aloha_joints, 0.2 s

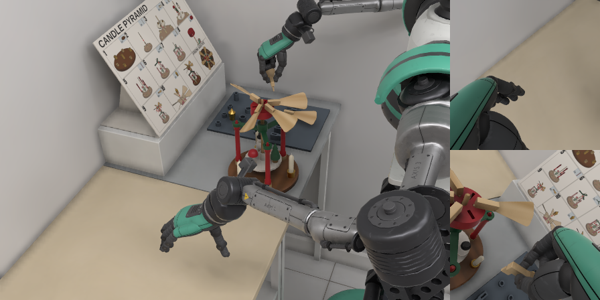R joints 12 67 -20 119 58 -60 12, 436 -274 249, -1 -3 -100, 91 40 -2, 0, tips 15 40 124, 16 59 125, 7 45 63, -10 42 56, -22 42 51. L joints 63 92 -86 122 49 -41 49, 406 358 227, -1 0 -100, -100 0 1, 96, tips 15 12 123, 21 -106 124, 4 -106 125, -13 -107 122, -28 -104 102. Torso joints 442. Base. Camera 45 1028 1075, 31 -72 -62, -93 -35 -6
[1.101, 1.605, -1.506, 2.133, 0.858, -0.723, 0.863, 1.00, 0.015, 0.012, 0.123, 0.021, -0.106, 0.124, 0.004, -0.106, 0.125, -0.013, -0.107, 0.122, -0.028, -0.104, 0.102, 0.211, 1.167, -0.355, 2.073, 1.018, -1.047, 0.208, 0.00, 0.015, 0.040, 0.124, 0.016, 0.059, 0.125, 0.007, 0.045, 0.063, -0.010, 0.042, 0.056, -0.022, 0.042, 0.051, 0.442, 0.000, 0.000, 0.000]

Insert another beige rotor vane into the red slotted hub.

[1.101, 1.605, -1.506, 2.132, 0.859, -0.722, 0.862, 1.00, 0.015, 0.012, 0.123, 0.021, -0.106, 0.124, 0.004, -0.106, 0.125, -0.013, -0.107, 0.122, -0.028, -0.104, 0.102, 0.363, 1.097, -0.420, 2.002, 1.230, -1.116, -0.166, 0.00, 0.016, 0.052, 0.119, 0.018, 0.047, 0.121, 0.006, 0.045, 0.062, -0.010, 0.042, 0.056, -0.022, 0.042, 0.051, 0.442, 0.000, 0.000, 0.000]
